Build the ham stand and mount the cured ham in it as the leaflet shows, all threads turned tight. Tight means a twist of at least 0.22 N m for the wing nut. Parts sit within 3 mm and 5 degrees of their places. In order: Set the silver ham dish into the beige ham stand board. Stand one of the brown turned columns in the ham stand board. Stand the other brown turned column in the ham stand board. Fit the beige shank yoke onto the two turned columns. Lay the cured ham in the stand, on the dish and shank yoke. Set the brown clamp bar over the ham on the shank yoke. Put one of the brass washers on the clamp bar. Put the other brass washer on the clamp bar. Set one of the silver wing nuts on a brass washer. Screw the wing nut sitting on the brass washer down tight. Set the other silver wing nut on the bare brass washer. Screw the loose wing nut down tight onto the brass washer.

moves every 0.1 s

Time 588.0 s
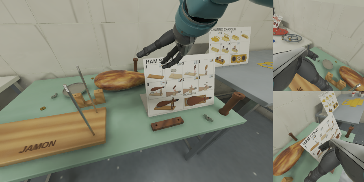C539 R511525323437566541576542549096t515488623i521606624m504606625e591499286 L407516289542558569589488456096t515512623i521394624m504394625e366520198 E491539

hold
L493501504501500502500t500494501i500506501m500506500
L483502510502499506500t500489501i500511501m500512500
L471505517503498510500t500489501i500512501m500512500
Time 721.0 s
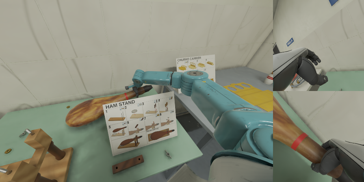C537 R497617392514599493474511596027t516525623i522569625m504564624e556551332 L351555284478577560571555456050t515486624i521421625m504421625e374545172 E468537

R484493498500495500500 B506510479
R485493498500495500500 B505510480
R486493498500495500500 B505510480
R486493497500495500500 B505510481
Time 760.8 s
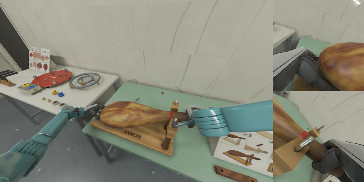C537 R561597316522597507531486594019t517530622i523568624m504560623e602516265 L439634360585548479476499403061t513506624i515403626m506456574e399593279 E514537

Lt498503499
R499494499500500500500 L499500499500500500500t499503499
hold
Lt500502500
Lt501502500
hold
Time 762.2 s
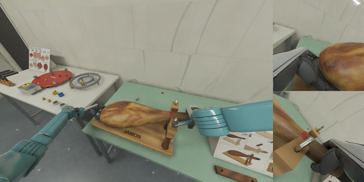C537 R562597316522597507531486594036t517522623i523576625m504570624e602516265 L439634360585548479476499403076t517517621i516395624m506456574e399594279 E514537

Rt499476501i498521500m500520502 Lt500498501i500498499
Rt499478501i499518500m500521501 Lt499496502
Rt499484500i499514500m500519500 Lt498496502
Ri500507500
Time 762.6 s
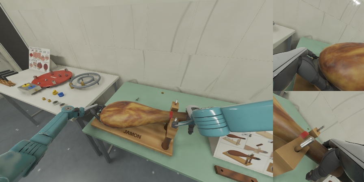C537 R561597316522597507531486594087t515496624i521600625m504596625e602516265 L439634360585548479476499403073t516514623i516395624m506456574e399594279 E514537

Ri500501500 L500500500t498498501i499497499
hold
hold
Lt498499500
Li500498499
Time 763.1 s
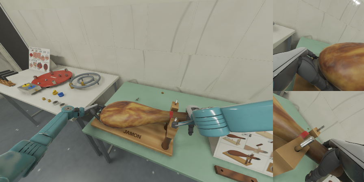C537 R561597316522597507531486594090t515494624i521599625m504599625e602516265 L439634360585548479476499403071t516512623i515395624m506456574e399594279 E514537

Li500499499
Lt498500500
Li499500500
Li499502501
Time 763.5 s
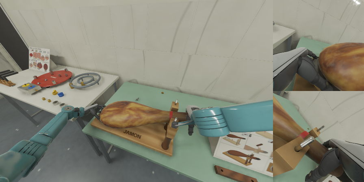C537 R561597316522597507531486594090t515494624i521599625m504599625e602516265 L439634360585548479476499403071t516511623i515395624m506456574e399594279 E514537

Lt498501500i500503501
Li500504501
Li500499500
Li500497499
Lt497501499i500497499
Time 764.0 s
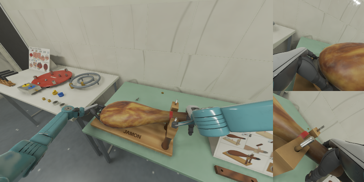C537 R561597316522597507531486594090t515494624i521599625m504599625e602516265 L439634360585548479476499403070t516512623i515396624m506456574e399594279 E514537

hold
Li500497499
hold
hold
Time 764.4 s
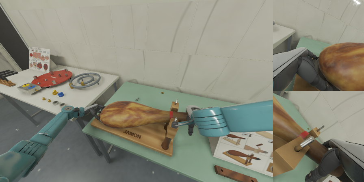C537 R562597316522597507531486594090t515494624i521599625m504599625e602516265 L439634360585548479476499403070t516512623i515398625m506456574e399594279 E514537

Lt497501499
hold
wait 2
Lt497499500
Lt497498500
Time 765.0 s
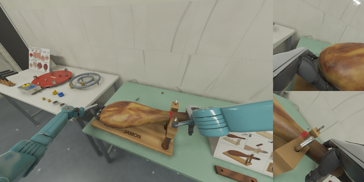C537 R561597316522597507531486594090t515494624i521599625m504599625e602516265 L439634360585548479476499403071t515512622i515396624m506456574e399594279 E514537

Lt498497501
Lt498496501
Lt498495501
Lt498494501
Lt498495501
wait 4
Lt497496500
hold
hold
hold
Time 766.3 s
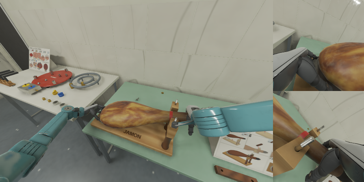C537 R562597316522597507531486594090t515494624i521599625m504599625e602516265 L439634360585548478476499403069t515510622i515396624m506456574e399593279 E514537

hold
R500497500500502500500 L495498502502500500500
R498493500499503500500 L486495502502501501500
R496485499 L481488502
R494476498500501500500 L483479502t500501500
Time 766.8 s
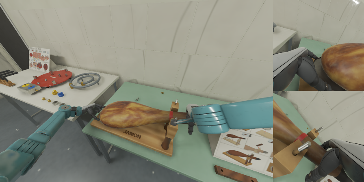C537 R561594316522597506533487593090t515494624i521599625m504599625e601514265 L434632360584550478475500403066t513507623i515396624m506456574e398592279 E514537

R493470498 L489472502t502504501
R493469498 L494469501t502505500
R493471498 L497469501
R494473499 L498473500
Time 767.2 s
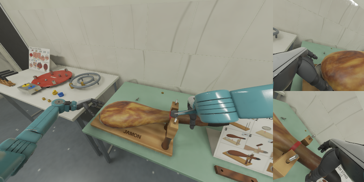C537 R558581315522597506534487593090t515494624i521599625m504599625e601508262 L431619361584550478475500403070t515512623i515396624m506456574e392588278 E514537

R496481499 L499481500
R498491500 L500490500
hold
L500500500
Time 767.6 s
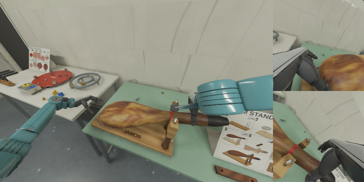C537 R557576315522597506534487593090t515494624i521599625m504599625e600505261 L431614361584550478475500403071t515512623i515396624m506456574e390587277 E514537

hold
hold
hold
L501500501
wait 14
Li501498500m499500508
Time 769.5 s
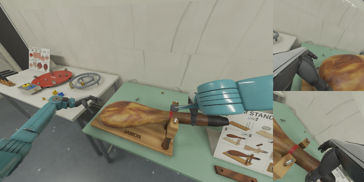C537 R557576315522597506534487593090t515494624i521599625m504599625e600505261 L431614361584550478475500403071t515512623i515396624m506456574e391587277 E514537

Li503498500m498492528
Li505499500m498466546
Li505500500m498443541
Lm500453524
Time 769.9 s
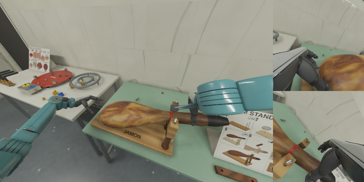C537 R557576315522597506534487593090t515494624i521599625m504599625e600505261 L431614361584550478475500403085t515512623i520396625m503428620e391587277 E514537

Lm501467505
Lm500485500
hold
Lt500498501i500498499m500500499
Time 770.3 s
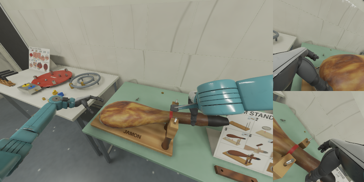C537 R557576315522597506534487593090t515494624i521599625m504599625e600505261 L431614361584550478475500403096t515512623i521399626m504394625e391587277 E514537

R495498498498501504500 L505494497501500501500t500488502i500503500m500508500
R486495495495503511500 L513484493501500503500t500483502i500508500m500512500
R480493493493505516500 L521472488501500505500m500513500
R477492492493506518500 L528463485502500507500t500490499i500504498m500512500e478485485
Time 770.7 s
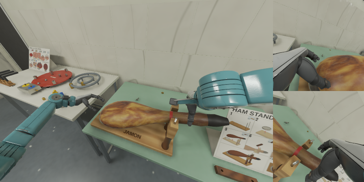C537 R553575313512599501537495593090t515494624i521599625m504599625e601505260 L434610359583552479475500403080t515499625i521406627m504404625e387586274 E514537

R477493492493505518500e503500498 L532459483502499507500t500490500i500506499m500512500e477479489
R478493493493505517500 L533458482502499507500t500495499i500509499m500511500
R478492493493505517500 L533457481502500507500t500495500i500511500m500505500
R478493493493505518500 L533457481501500507500t500496500i500504500m500504500
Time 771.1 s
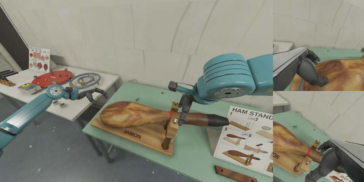C537 R541571309484598490544517588090t515494624i521599625m504599625e602506259 L449591351576563482476501403057t515489624i521416625m504419625e378576271 E514537

R478494492492505518500 L533457482501500507500t500500501m500501500
R478494492492505517500 L533457483502500507500t500492500i500505500m500504500
R477494492493505517500 L533457482502499507500t500499500i500503500m500501500
R477494492493505518500 L533457482502499507500t500493499i500505500m500503500
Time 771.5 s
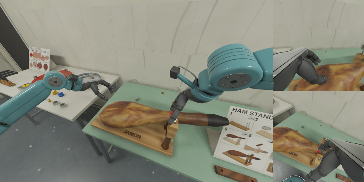C537 R530568306458589482543537582090t515494624i521599625m504599625e604510260 L463573343568572484477501403048t515484625i521421625m504421625e378567278 E514537

R478494492493505518500 L533457482501499507500t500502500i501500500m500499500
R478495492493505517500 L533458483501500508500i500499500
R477495492493505517500 L529462485502500507500t500503500i500499500
R477494492492505518500 L524468487502500505500
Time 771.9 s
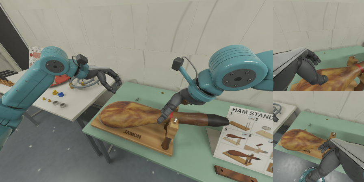C537 R519565302436574477537555574090t515494624i521599625m504599625e606514260 L475556336560579487478501402050t515485625i521421625m504421625e388563293 E514537

R479494492492505518500e504509500 L516479491501500503500
R480493493492505517500e505510500 L507491496
R482493494492505517500e505512500
R483492496492506517500
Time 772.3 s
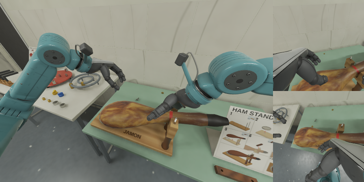C537 R510562299418552475526572564090t515494624i521599625m504599625e608518261 L480551334557581488478501402050t515486624i521421625m504420625e393560298 E514537

R486490497491506517500
R488489497491505517500 L500499500
R490489498491505516500
R492488499490505516500
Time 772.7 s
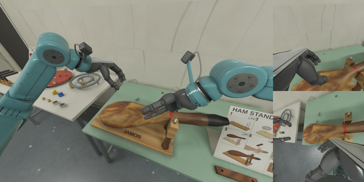C537 R504556298407528477512584553090t515494624i521599625m504599625e610524261 L479551334558581488478501402050t515486624i521421625m504420625e392560298 E514537

R494487501490505516500
R496485501490505516500
R497485502489505515500
R498484503489505515500
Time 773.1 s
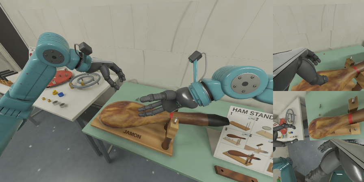C537 R502549298402503482496592539090t515494624i521599625m504599625e612531259 L479551334558581488478501402050t515486624i521421625m504420625e392560298 E514537

R500483504489505516500
R502482504488505515500
R504481505488505515500
R504480505488505515500
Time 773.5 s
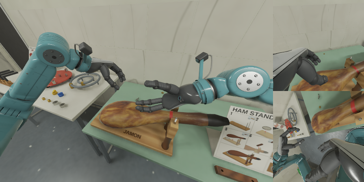C537 R502540300403479491477594524090t515494624i521599625m504599625e614537258 L479551334558581488478501402050t515486624i521421625m504420625e392560298 E514537

R505481506488504515500
R506480506488504515500
R506480506488505515500
R505480506488505514500
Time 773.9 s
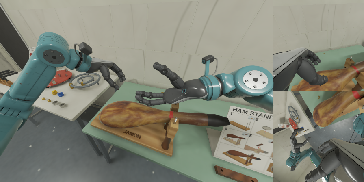C537 R505532303408460501461591511090t515494624i521599625m504599625e616542256 L479551334558581488478501402050t515486624i521421625m504420625e392560298 E514537

R505479506488504514500
R505479506488504515500
R506480506488505515500
R506481506488505515500
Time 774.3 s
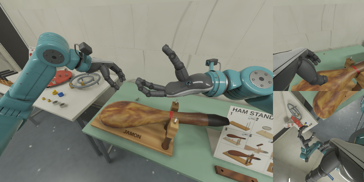C537 R508522307421442518440580498090t515494624i521599625m504599625e616546255 L479551334558581488478501402050t515486624i521421625m504420625e392560298 E514537

R507482506488504515500
R508483506488503515500
R509484507488504515500
R510485507488504515500
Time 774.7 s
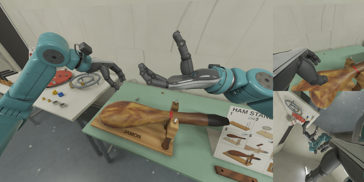C537 R512514310436431534424564489090t515494624i521599625m504599625e616551254 L479551334558581488478501402050t515486624i521421625m504420625e392560298 E514537

R508490505491503511500
R504495502
hold
R500500500
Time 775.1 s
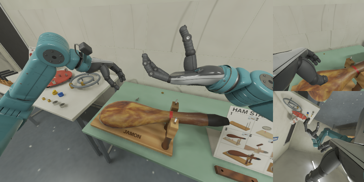C537 R514511311444428541418556486090t515494624i521599625m504599625e616553254 L479551334558581488478501402050t515486624i521421625m504420625e392560298 E514537

hold
R501499501499500502500
R506495503495501507500
R511491506491502512500
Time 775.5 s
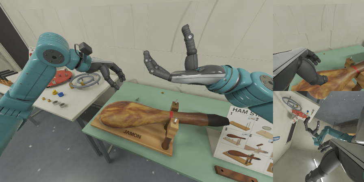C537 R516509313449426545414549484090t515494624i521599625m504599625e616555254 L479551334558581488478501402050t515486624i521421625m504420625e393560298 E514537

R515490507489503515500
R516491508488503515500
R517493508488503515500
R519495508488503516500
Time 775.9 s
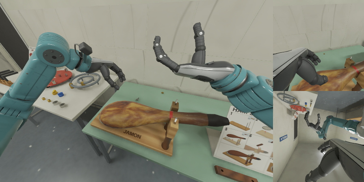C537 R524506316468426560405526482090t515494624i521599625m504599625e615561252 L479551334558581488478501402050t515486624i521421625m504420625e392560298 E514537

R521497509489502516500
R523498509489502516500
R524499509489502516500
R525501509489502516500
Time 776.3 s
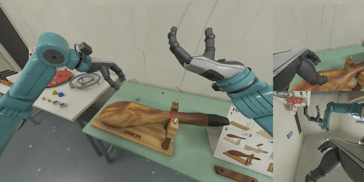C537 R534505321486432572402501482090t515494624i521599625m504599625e613571249 L479551334558581488478501402050t515486624i521421625m504420625e392560298 E514537

R526502510489502516500
R526501510489502516500
R525501510489502516500
R526501510489502516500
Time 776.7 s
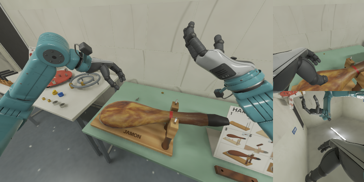C537 R544506325501442581403479486090t515494624i521599625m504599625e610578247 L479551334558581488478501402050t515486624i521421625m504420625e392560298 E514537

R526501510489502516500
R526501510489502516500
R526501510489502516500
R526501510489502516500e490511500
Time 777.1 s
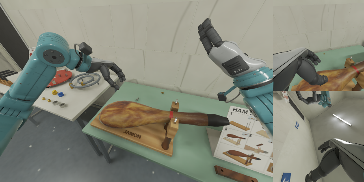C537 R558507330516460590412452495090t515494624i521599625m504599625e608582245 L479551334558581488478501402050t515486624i521421625m504420625e392560298 E514537

R526502509489502516500e489511501
R525503508489503516500e491509501
R525505507490503517500e492508502
R525506506490503517500e492508502
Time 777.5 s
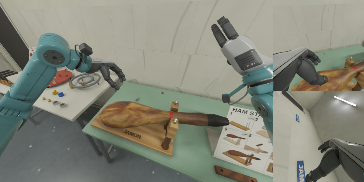C537 R569510333527480594426433506090t515494624i521599625m504599625e605586246 L479551334558581488478501402050t515486624i521421625m504420625e392560298 E514537

R524507505490503516500e491508502
R523507503491503516500
R523510502491503517500
R523511501491503517500
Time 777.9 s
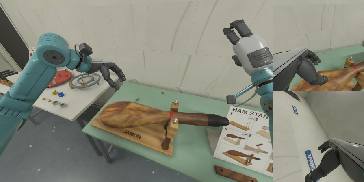C537 R579515335533500595445419519090t515494624i521599625m504599625e601590246 L479551334558581488478501402050t515486624i521421625m504420625e392560298 E514537

R522512500491503517500
R522514499491504517500
R521516498491504517500
R521517497491504517500
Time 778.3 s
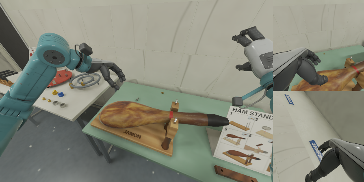C537 R588522334534521592468411532090t515494624i521599625m504599625e597593247 L479551334558581488478501402050t515486624i521421625m504420625e392560298 E514537

R520518496492504517500
R520519495492505517500
R520519494492505517500
R520520494492505517500
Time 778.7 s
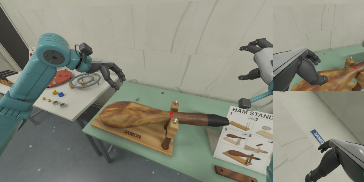C537 R597530332532539586493410544090t515494624i521599625m504599625e593596246 L479551334558581488478501402050t515486624i521421625m504420625e392560298 E514537

R520520494492505517500
R520520494492505517500
R520520494492504517500
R521520495492504517500
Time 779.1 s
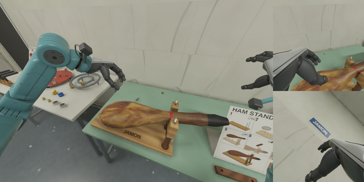C537 R605540329525556579517417553090t515494624i521599625m504599625e591597246 L479551334558581488478501402050t515486624i521421625m504420625e392560298 E514537

R521520495492505518500
R520520494492505518500
R520520494491504517500
R521520494491504516500
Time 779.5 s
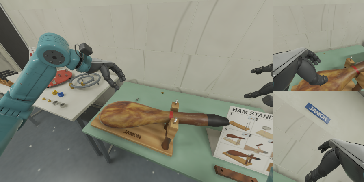C537 R613549326513570570541432561090t515494624i521599625m504599625e591597247 L479551334558581488478501402050t515486624i521421625m504420625e392560298 E514537

R521520495492505516500
R518519495493504515500
R511511497496503509500
hold
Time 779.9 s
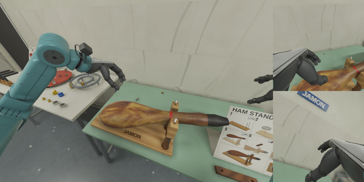C537 R619555324504577564554444563090t515494624i521599625m504599625e591596248 L479551334558581488478501402050t515486624i521421625m504420625e392560298 E514537

hold
hold
R500500500 B500498500
B499492499
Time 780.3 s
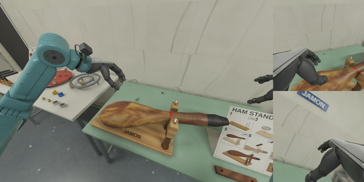C537 R619555324505577564554445563090t515494624i521599625m504599625e592596248 L479551334558581488478501402050t515486624i521421625m504420625e393560298 E514537

B497484498
B496475497
B495468496
B494461496
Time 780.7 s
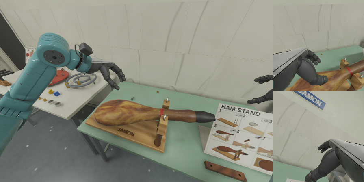C537 R619555324505577564554444563090t515494624i521599625m504599625e592596248 L479551334558581488478501403050t515486624i521421625m504420625e393560298 E514537

B493454495
B492448494
B491444493
B490440493
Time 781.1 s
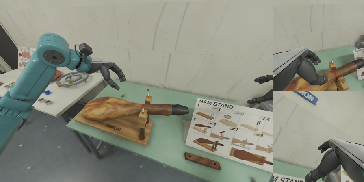C537 R619555324505577564554445563090t515494624i521599625m504599625e588596249 L479551334558581488478501403050t515486624i521421625m504420625e389560299 E514537

B490437493
B490434493
B490432492
B489432492
